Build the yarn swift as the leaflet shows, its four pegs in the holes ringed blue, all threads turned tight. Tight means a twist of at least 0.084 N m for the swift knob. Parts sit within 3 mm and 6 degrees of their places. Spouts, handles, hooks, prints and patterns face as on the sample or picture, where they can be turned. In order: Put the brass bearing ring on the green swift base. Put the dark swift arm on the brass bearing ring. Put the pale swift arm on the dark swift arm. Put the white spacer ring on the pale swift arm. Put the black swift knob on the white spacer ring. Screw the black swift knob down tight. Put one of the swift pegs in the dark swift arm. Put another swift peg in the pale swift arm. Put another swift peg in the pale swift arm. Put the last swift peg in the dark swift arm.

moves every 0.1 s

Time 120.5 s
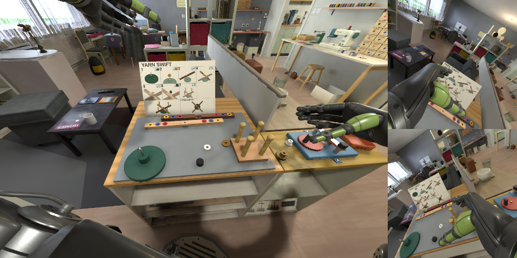C542 R572549312415545527531501595096t515488623i521606624m504606625r487607622l472604602e613598246 L469502349560545566573501432096t515512623i521394624m504394625r487393622l472396602e394500265 E519543

R500499500 L500499500
B500500505
B501501517
B502501533
B503501548
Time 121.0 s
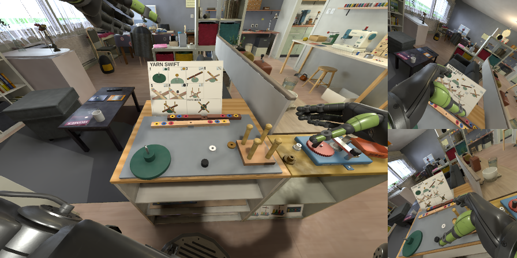C542 R572549312415545527531501595096t515488623i521606624m504606625r487607622l472604602e613598247 L469502349560545566573501432096t515512623i521394624m504394625r487393622l472396602e394500266 E519543

B503502560
B503503566
B503502567
B503502564
B503502558
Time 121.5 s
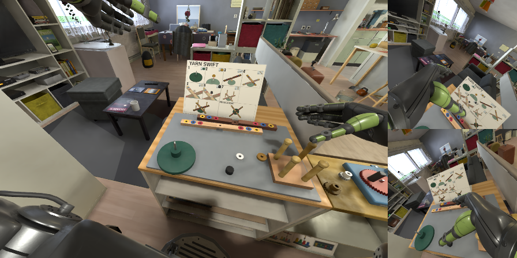C542 R572549312415546527531501595096t515488623i521606624m504606625r487607622l472604602e613598247 L469502349560545565573501432096t515512623i521394624m504394625r487393622l472396602e394500265 E519543

B502502547
B502501532
B501500515
hold
hold
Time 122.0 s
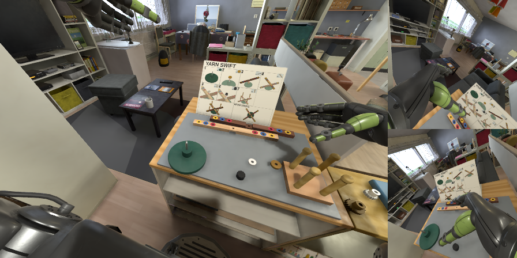C542 R572549312415546527531501595096t515488623i521606624m504606625r487607622l472604602e613598246 L469502349561545565573501432096t515512623i521394624m504394625r487393622l472396602e394500265 E519543

hold
hold
hold
R500499500 L500499500
R500495500e500496500 L500495500e500496500
R500489500e500489500 L500488499e500489500
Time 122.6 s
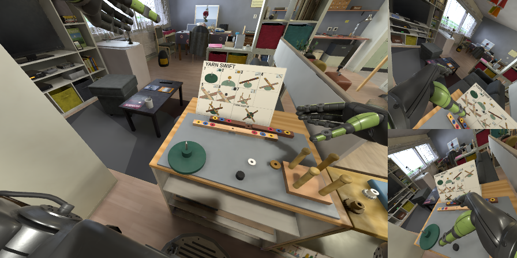C542 R572548312415545527531501595096t515488623i521606624m504606625r487607622l472604602e613599247 L469502349560545565573501432096t515512623i521394624m504394625r487393622l472396602e394501265 E519543

R500482499e500483499 L500482499e500483500
R500477499e501478501 L500477499e500479500
R500473500e502475503 L500473500e502477499
R500476500e501477502 L500476500e501478499
R500479499e500479500 L500479499e500480500
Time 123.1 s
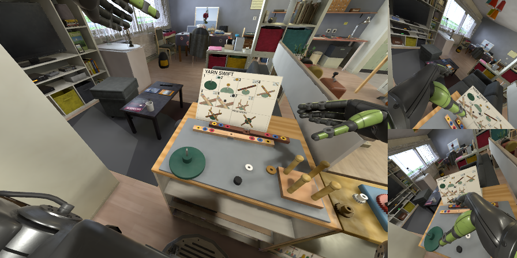C542 R572547312415545527531501595096t515488623i521606624m504606625r487607622l472604602e614598248 L469500349560545565573501432096t515512623i521394624m504394625r487393622l472396602e395500265 E519543

R500480499e500480500 L500480499e500480501
R500479500e500480500 L500479500e500480500
R500479500e500480500 L500479500e500480500
R500479499e500480500 L500480499e500480500
R500480499e500480500 L500480499e500480500
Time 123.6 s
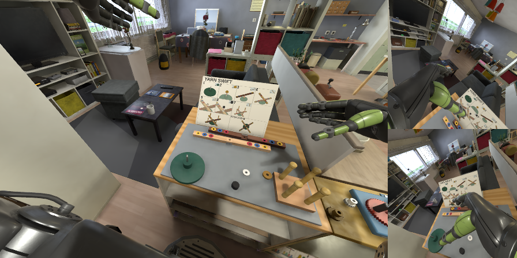C542 R572547312415545527531501595096t515488623i521606624m504606625r487607622l472604602e614598247 L469500349560545565573501432096t515512623i521394624m504394625r487393622l472396602e395500265 E519543

R500481499e499481499 L500480499e500481500
R500481499e499481499 L500480499e500481500
R500480499e500481500 L500480499e500481500
R500480499e500481500 L500481499e500481500
R500482499e499483499 L500483499e499482501
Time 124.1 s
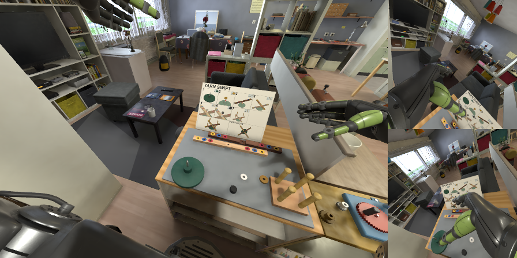C542 R573547312415545527531501595096t515488623i521606624m504606625r487607622l472604602e614598247 L469501349560545565573501432096t515512623i521394624m504394625r487393622l472396602e395500265 E519543

R500487499e497487497 L500487499e498484501
Re498494497
hold
hold
hold
hold
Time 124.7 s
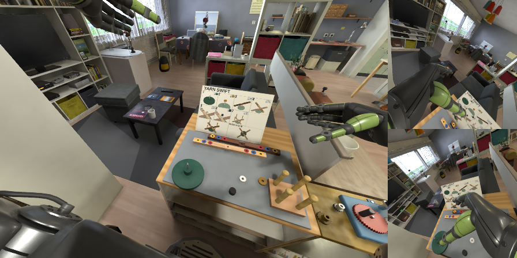C542 R573549312415545527531501595096t515488623i521606624m504606625r487607622l472604602e613598246 L469502349560545565573501432096t515512623i521394624m504394625r487393622l472396602e394500265 E519543

E499501
E483506
E455517
E425528
E408534
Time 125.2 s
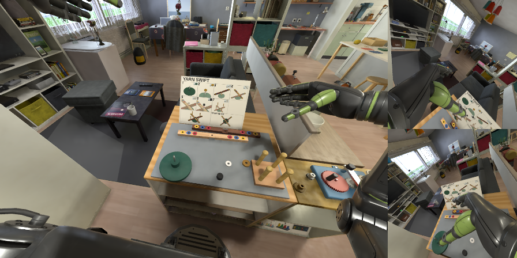C547 R554547326411545509511501599096t515488623i521606624m504606625r487607622l472604602e607597270 L445501341546545576585501448096t515512623i521394624m504394625r487393622l472396602e389498243 E507547

E412533
E437524
hold
hold
hold
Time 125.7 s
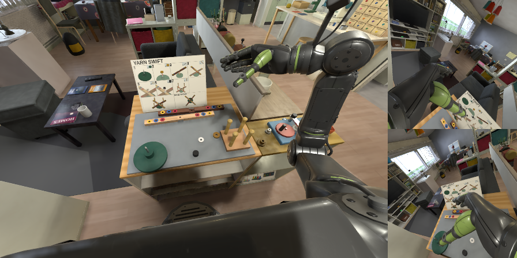C553 R526545337412545485484501599096t515488623i521606624m504606625r487607622l472604602e592595298 L417499323524545586596501473096t515512623i521394624m504394625r487393622l472396602e389496214 E491553

hold
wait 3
L499500498
L494503498
L486509499499501500500
L478516500497502500500e487517495
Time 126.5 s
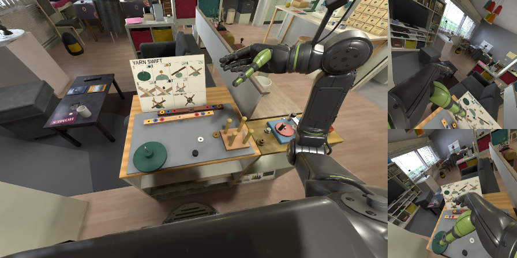C553 R526545337412545485484501599096t515488623i521606624m504606625r487607622l472604602e592595298 L414501323524546586596501473096t515512623i521394624m504394625r487393622l472396602e387499213 E491553

L473524500496503500500e484523494
L471532501496505500500e480531494
L472542503495507500500e478538496
L477550504494509500500e478544499
L487556506494511500500e480546502
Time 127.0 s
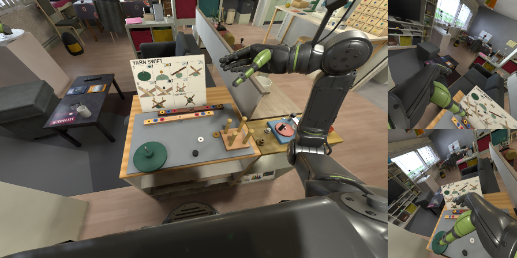C553 R526545337412545485484501599096t515488623i521606624m504606625r487607622l472604602e592595298 L400522324534554577592497462096t515512623i521394624m504394625r487393622l472396602e376518211 E491553

L498560508495514500500e482550506
L511561509496517500500e485553510
R501499499 L524560509497519501500e489553515
L535556509498521501500e493551518
L544549508500521501500e496547522
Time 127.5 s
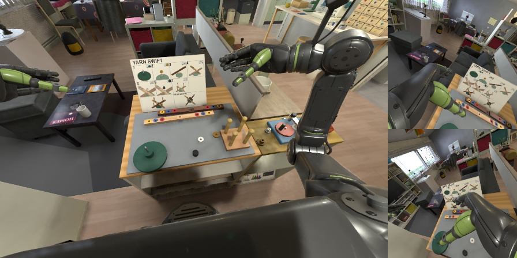C553 R526545337412546485484501599096t515488623i521606624m504606625r487607622l472604602e593594298 L409555329557558558574494433096t515512623i521394624m504394625r487393622l472396602e369546217 E491553

L549542505501521501500e500542522
L549532502502520501500e502537520
L546526500503517501500e504530520
L539518499503514501500e504523517
L529511498502510501500e504516514
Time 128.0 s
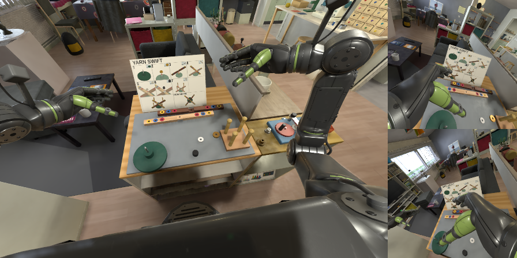C553 R526545337412545485484501599096t515488623i521606624m504606625r487607622l472604602e592594298 L433572330572558539549498413096t515512623i521394624m504394625r487393622l472396602e370565228 E491553

L517506497502506500500
L508502498501503500500
hold
hold
hold
hold
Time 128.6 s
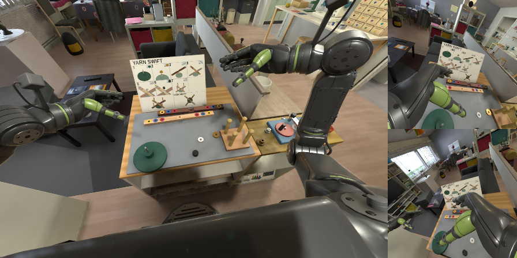C553 R526545337412545485484501599096t515488623i521606624m504606625r487607622l472604602e592595298 L439575329574558534542500409096t515512623i521394624m504394625r487393622l472396602e371568230 E491553

L500498498
L500497498
hold
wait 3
Li499500500m500513500r500505501
Li496500500m500539491r500528499l501515506
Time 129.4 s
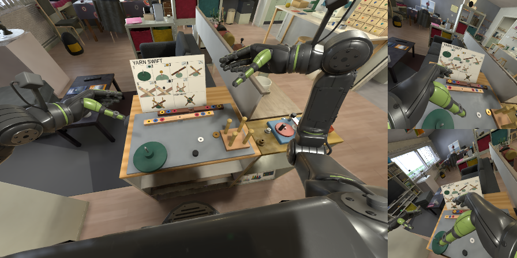C553 R526545337412545485484501599096t515488623i521606624m504606625r487607622l472604602e592595298 L439574329574558534542500409096t515512623i521394624m504397625r487394622l472396602e370567230 E491553

Li495500500m501556468r501560478l505546502
Li495500500m502546454r502559452l507563478
Lm502523460r504534447l506547454
Lm501506479l504519457
Li500499500r500500488l500500479
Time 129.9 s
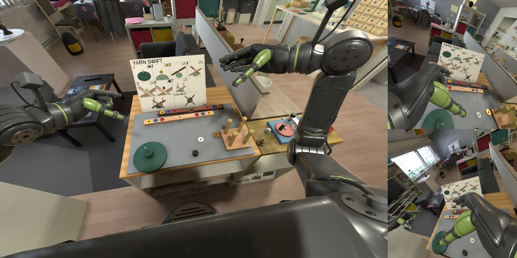C553 R526545337412545485484501599096t515488623i521606624m504606625r487607622l472604602e592595298 L439574329574557534542500409072t515512623i515395624m506456578r490460572l479463573e370567230 E491553

Ll500498494
Lm500500499l501500498
Ri499500500m500490500r500497501 Ll501500498
Ri497500500m500466493r500476499l501488505
Ri495500500m501445471r501442481l505457504
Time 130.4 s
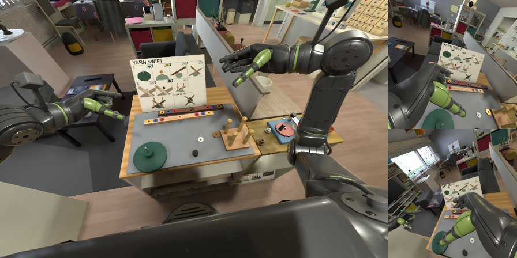C553 R526545337412545485484501599096t515488623i520606624m504593625r487599623l472602604e592595298 L439574329574558534542500409071t515512623i515395624m506456574r490460566l479461560e370567230 E491553

Ri495500500m502451457r502440455l507437480
Rm502473461r502462451l505450456
Rm501492479r501489467l503478458
Rm501497492r501499488
Rm500500495
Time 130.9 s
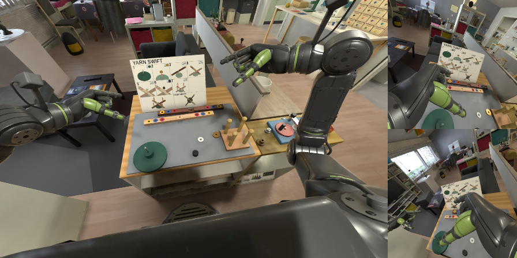C553 R526545337412545485484501599072t515488623i515605624m506543578r490540571l479538564e592595298 L439574329574558534542500409071t515512623i515395624m506456574r490460566l479461560e370567230 E491553

R501502501t500508502i500486502r500501496l500501495 L504501499t500492501i500508501
R502511508500501498500t500512502i500483502 L513508502500501501500t500488501i500512501
R503521516500501496500t500513501i500485501 L523516505499503503500t500487501i500512501
R504531524501501494500t500511500i500489500r500500499 L533524508499504505500t500489497i500507498
R505538529501502493500t500509500i500489500 L539530509499504506500t500489491i500508489
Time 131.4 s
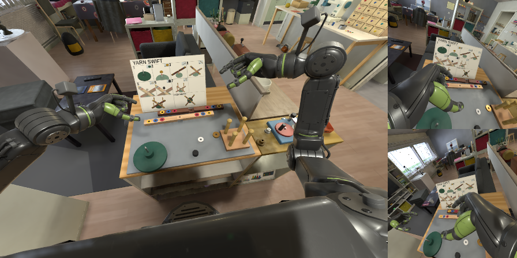C553 R527557346415552487486502599046t515503625i515585626m506544574r490540567l478539559e593597295 L450583332573562530537501407047t515496623i515411625m506456574r490460566l479461560e375577239 E491553

R505540530501503493500t500510500i500489500 L542531509498504506500t500487483i500511483
R504540530501503492500t500510500i500496500 L543531509498504506500t501490488i500509489
R504541530501502492500t500509500i500497500 L543531509499504506500t500491498i501509498m500500498r500499498l500500498
R504541530501502492500t500499500i500496500 L542531509499505506500t500499496i501501496m500501500r500499500l500500499
R504540530501503492500t500510498i501484497m500500498r500500498l501500499 L542531509499505506500t500493498i501508497m500500499r500500499l500500499
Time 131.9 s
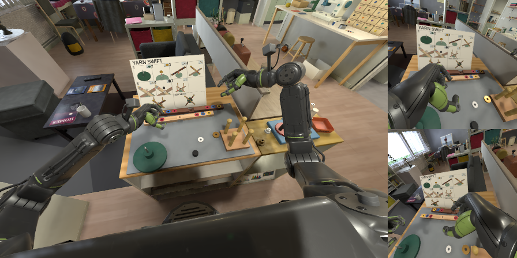C553 R529578362422562490489502599031t515514625i515576626m506544574r490540566l478539559e591602291 L471599337568569522530502405026t516482611i516424612m506456573r490460565l479461559e390595256 E491553

R504540530501503492500t500503500i500499500m500499500r500500499l501500500 L542531509499504505500t501484494i502515493m500500497r500500497l500500498e532518524
R504540530501503493500 L541531509498504505500t500502498i500498498m500500501r500500501l500500501
R504539530501503493500i499508501m500500501r500500501l500500501 L541531510498504506500i499492499m500500502
R503540531501503492500 L541531509499504506500r500500502
R503540531501503492500 L541531509499505506500
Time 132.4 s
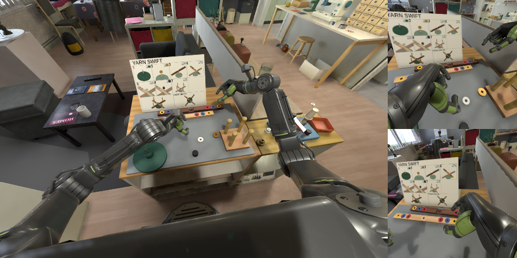C553 R531604381433574495495502600027t515517625i515576625m506543574r490540566l479539560e587603293 L496619343561578514520501402028t516483607i516423607m506457574r490460566l478461560e409604268 E491553

R503540531501502492500 L541531509499505506500
R503539531502502492500 L541530509499504505500
R503540531502503492500 L542531509499504505500e538503516
R503538530501503493500 L540530509499504505500
R502536528501503493500 L537528509499504505500
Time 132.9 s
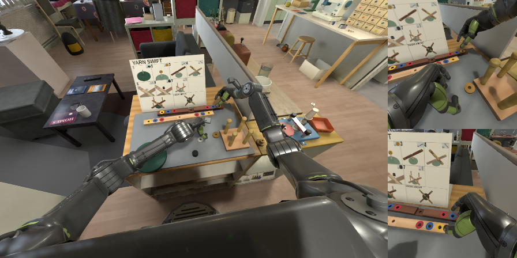C553 R534627399444583498499501600028t515517625i515576625m506544574r490540566l479539560e578600300 L518637348554584506511500401029t516484607i516422608m506456574r490460566l478461560e430606277 E491553

R501532525501503493500 L533525507499503504500
R500525519501502495500 L526520505499502504500
R500515513501501497500 L517513503500502503500
R500506506501501498500 L508505501500501501500
hold
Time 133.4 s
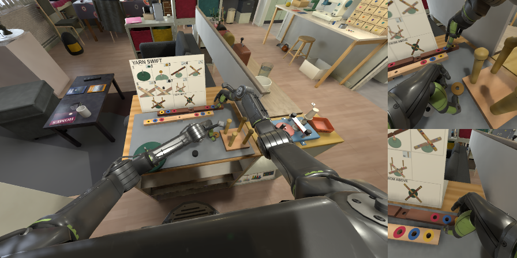C553 R535637407450587500501500600028t515517625i515576625m506544574r490540566l479539560e570596306 L529645351549587503507499400029t516484607i516422608m506456574r490460566l478461560e443606280 E491553

hold
hold
R499498499
hold
hold
L498499499
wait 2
